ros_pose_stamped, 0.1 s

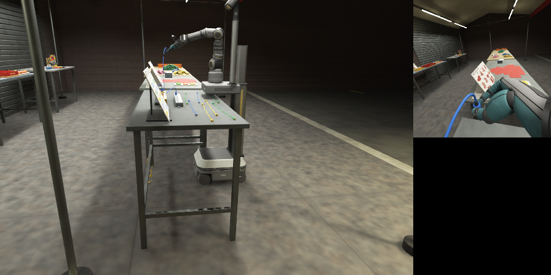R 485 -170 1201, 78 -12 -61, -13 -99 3, 3, tips 13 28 104, 13 49 105, 6 37 53. Base. Camera 526 2427 1203, -15 -94 -31, -99 15 2
pose: {position: {x: 0.4851, y: -0.1703, z: 1.2010}, orientation: {x: 0.896, y: -0.052, z: 0.440, w: 0.041}}
gripper: {position: 0.0028}
thumb: {thumb_x: 0.0129, thumb_y: 0.0276, thumb_z: 0.1042}
index: {index_x: 0.0133, index_y: 0.0487, index_z: 0.1051}
middle: {middle_x: 0.0057, middle_y: 0.0374, middle_z: 0.0534}
base: {forward: 0.0000, left: 0.0000, turn_left: 0.000}

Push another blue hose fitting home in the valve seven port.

pose: {position: {x: 0.4509, y: -0.1732, z: 1.1726}, orientation: {x: 0.907, y: 0.002, z: 0.421, w: 0.002}}
gripper: {position: 0.0000}
thumb: {thumb_x: 0.0147, thumb_y: 0.0406, thumb_z: 0.1002}
index: {index_x: 0.0152, index_y: 0.0362, index_z: 0.1003}
middle: {middle_x: 0.0049, middle_y: 0.0374, middle_z: 0.0537}
base: {forward: 0.0000, left: -0.0002, turn_left: 0.000}
